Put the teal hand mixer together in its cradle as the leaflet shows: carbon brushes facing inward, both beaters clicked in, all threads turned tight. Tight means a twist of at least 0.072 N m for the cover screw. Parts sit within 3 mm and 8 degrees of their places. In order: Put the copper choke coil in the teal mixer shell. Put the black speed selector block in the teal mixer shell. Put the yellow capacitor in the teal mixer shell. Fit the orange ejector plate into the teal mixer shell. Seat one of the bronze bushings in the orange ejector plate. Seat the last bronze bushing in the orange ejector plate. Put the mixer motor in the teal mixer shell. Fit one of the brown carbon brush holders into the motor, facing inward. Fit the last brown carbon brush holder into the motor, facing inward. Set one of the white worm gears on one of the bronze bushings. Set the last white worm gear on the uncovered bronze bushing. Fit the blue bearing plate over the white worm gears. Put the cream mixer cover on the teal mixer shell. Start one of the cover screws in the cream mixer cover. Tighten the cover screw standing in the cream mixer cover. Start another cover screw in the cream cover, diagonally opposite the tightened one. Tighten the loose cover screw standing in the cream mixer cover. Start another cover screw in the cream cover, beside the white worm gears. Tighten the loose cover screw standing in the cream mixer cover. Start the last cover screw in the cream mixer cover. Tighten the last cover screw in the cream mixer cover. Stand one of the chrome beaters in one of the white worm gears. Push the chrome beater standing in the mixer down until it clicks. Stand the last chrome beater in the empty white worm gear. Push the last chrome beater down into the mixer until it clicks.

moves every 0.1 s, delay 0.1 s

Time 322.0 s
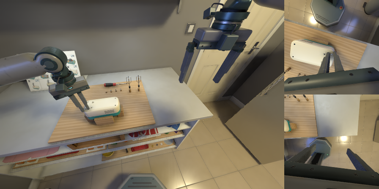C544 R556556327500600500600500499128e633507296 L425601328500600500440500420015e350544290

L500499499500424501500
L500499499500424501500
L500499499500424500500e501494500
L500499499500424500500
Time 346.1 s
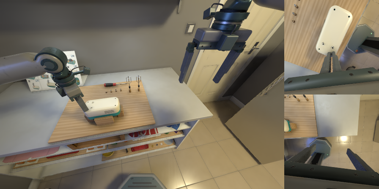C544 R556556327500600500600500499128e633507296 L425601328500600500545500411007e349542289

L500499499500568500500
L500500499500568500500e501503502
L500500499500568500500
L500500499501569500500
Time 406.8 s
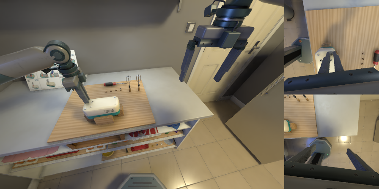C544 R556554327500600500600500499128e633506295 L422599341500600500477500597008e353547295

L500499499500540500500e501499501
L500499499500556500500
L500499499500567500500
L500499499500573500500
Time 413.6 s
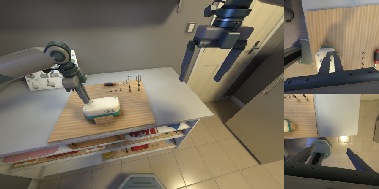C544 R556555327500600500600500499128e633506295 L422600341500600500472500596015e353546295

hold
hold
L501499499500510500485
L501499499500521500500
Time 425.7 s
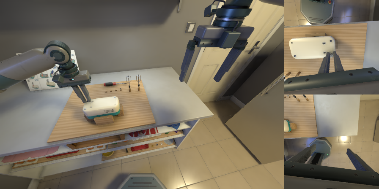C544 R556554327500600500600500499128e633506295 L422600341500600500415500447015e353553296

L500499499500431500500
L500499499500431500500
L500499498500432500500
Re498501502 L500499499500432500500e500495500
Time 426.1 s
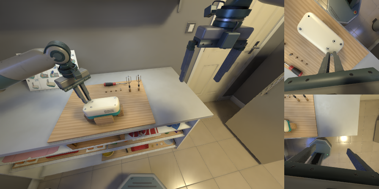C544 R556555327500600500600500499128e633506295 L422600341500600500467500406015e353552296

L500499499500432500500
L501499499500431500500
L501499499500431500500
L501499498500431500500
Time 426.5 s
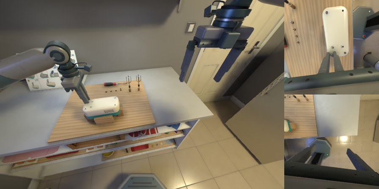C544 R556554327500600500600500499128e633506295 L422600341500600500540500408015e353551295

L500499499500433500500
L500499499500440500500e500496500
L500499499500450500500
L500499499500467500500
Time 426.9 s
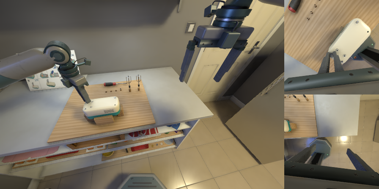C544 R557554327500600500600500499128e633506295 L422600341500600500593500463015e353550295

hold
hold
hold
hold
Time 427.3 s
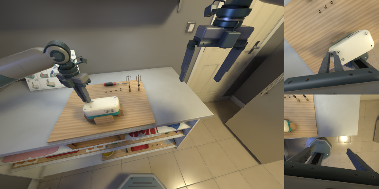C544 R556554327500600500600500499128e633506295 L422600341500600500597500477015e353549295

hold
L501499499500508500485
L501499499500519500500
L501499499500536500500
L501499499500551500500
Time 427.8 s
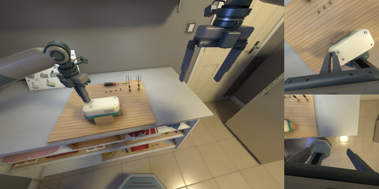C544 R556554327500600500600500499128e633506295 L422600341500600500594500466007e353550295

L501499499500561500500e500503501
L500499499500566500500
L500499499500567500500
L500499498500568500500
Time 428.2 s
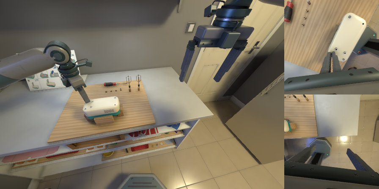C544 R556555327500600500600500499128e633506295 L422600341500600500546500411007e353551296

L500499499500568500500e502501502
L500499499500569500500
L501499499500569500500
L501499499500568500500
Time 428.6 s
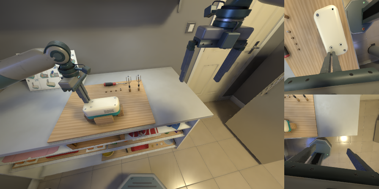C544 R557554327500600500600500499128e633506295 L422600341500600500472500404007e353552296

L501499499500568500500
L501499499500568500500
L500499499500569500500e500504501
L500499499500569500500
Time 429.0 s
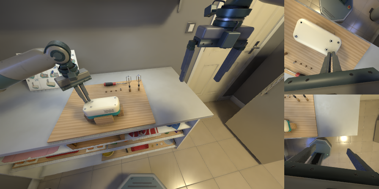C544 R557554327500600500600500499128e633506295 L422600341500600500420500441008e354553296

L500499499500569500500
L500499499500569500500
L501499498500569500500e500502501
L501499498500567500500
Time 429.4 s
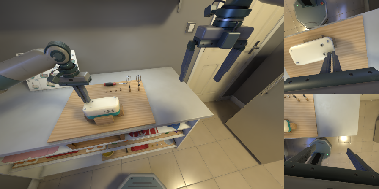C544 R556555327500600500600500499128e633506295 L422600341500600500402500522008e354554296

L500499499500560500500
L501499499500550500500
L501499499500534500500
hold
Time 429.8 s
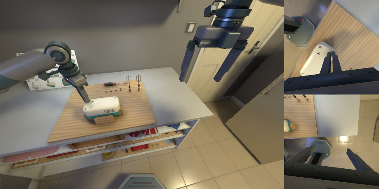C544 R557554327500600500600500499128e633506295 L422600341500600500427500569008e354555297

hold
hold
hold
hold
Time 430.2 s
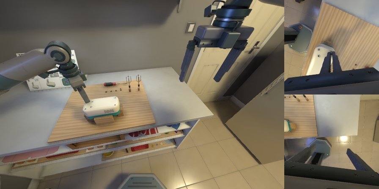C544 R557554327500600500600500499128e633506295 L422600341500600500435500576008e354555297

L501499499500501499510
L501499499500500499507
hold
L500499499500500500500
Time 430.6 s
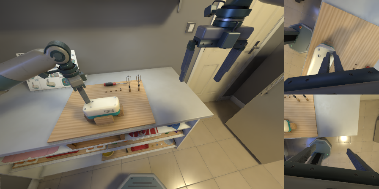C544 R556554327500600500600500499128e633506295 L422600341500600500435500576015e354555297

L500498499
L500491500500499500500
L502484503500495500500
Re499501502 L507484511500486500500e509487512
L512490520500475500500e514482517
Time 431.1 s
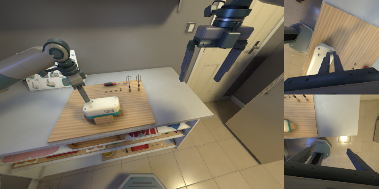C544 R557554327500600500600500499128e633506295 L424596343500600500429501571015e355553298

L518498530500463500500e519485523
L521505538500454500510e524491528
L524510543501448500500
L526513545501445501500
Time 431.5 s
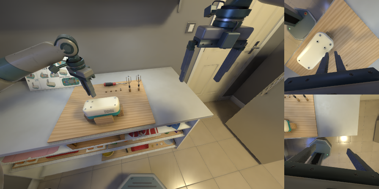C544 R556555327500600500600500499128e633506295 L429598354501600499406501535025e361550306

L527515546501443501500
L527517547501442500500
L527518548501442500500
Re499501501 L526520548501442500500e539506530
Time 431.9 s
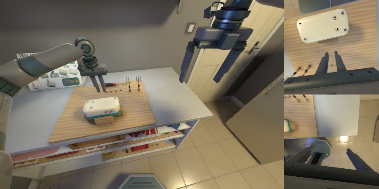C544 R556555327500600500600500499128e633506295 L438604371500600499406500465025e373552316

L527521548501442501500
L527521548501442501500
L527523547501442501500
L526524547501443500500
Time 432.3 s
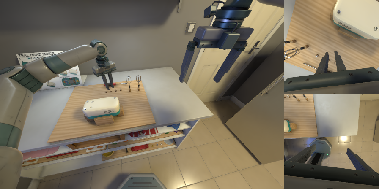C544 R556555327500600500600500499128e633506295 L447611386500600499446499416025e386554325

L524526544502446500500
L522526540501450500500e544512520
L518525532501459500500e538511516
Re499504503 L514522524501469500500
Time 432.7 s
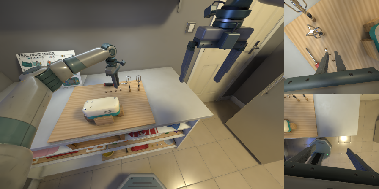C544 R556555327500600500600500499128e633506295 L453618397500600499491499400025e400557332

L508516514
L504509507502491500500
hold
hold
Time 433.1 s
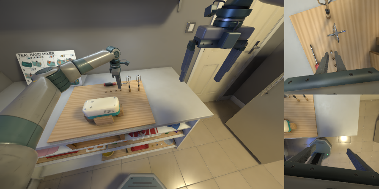C544 R556555327500600500600500499128e633506295 L456622401500600500507500400025e404559333

hold
L499499499500500500500
hold
hold
L500504499
